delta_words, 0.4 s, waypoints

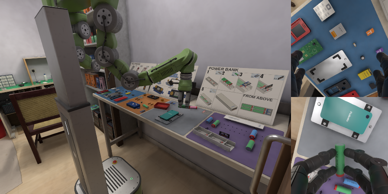R 200 307 690, -1 100 1, 40 -1 92, 11, tips 18 -12 146, 18 15 147, -18 15 147, -18 -13 146. L -313 272 1344, 0 100 0, 99 0 15, 126, tips 18 74 147, 18 -74 147, -18 -74 147, -18 74 147. Base. Camera 409, -2 34 94, 100 6 0

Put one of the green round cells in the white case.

R right 56 down 12 near 116 tipnear 1 cw 25 close 11t500509497i500486494m500487495r500512495 L right 0 tipaway 0 B500500500
